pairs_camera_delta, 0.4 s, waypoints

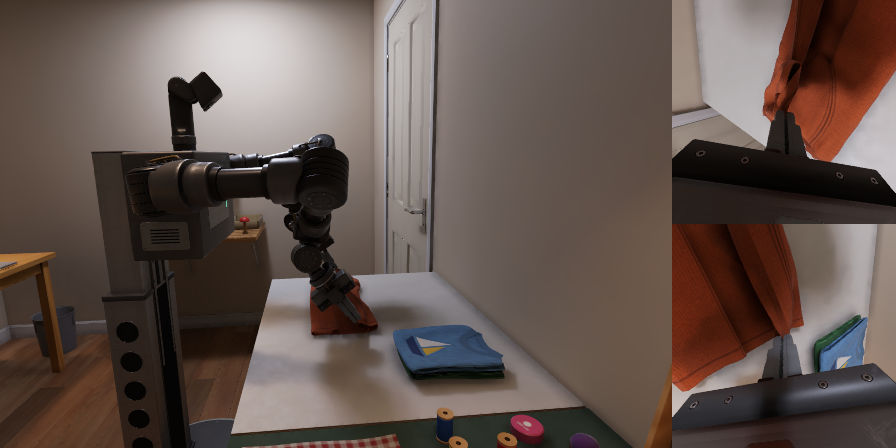R 50 246 985, 61 77 19, 79 -61 -5, 2. L -9 149 1291, 57 80 19, -82 58 4, 2. Base. Camera 468, -2 -98 -18

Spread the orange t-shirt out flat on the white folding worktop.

R: position x=-2 y=+2 z=+0 rotation rx=+0.1 ry=+0.1 rz=-0.7 grip=-2 | L: position x=-4 y=+6 z=+1 rotation rx=+0.1 ry=+0.1 rz=-0.7 grip=+3 | base forward=+0 left=+0 turn_left=+0.0
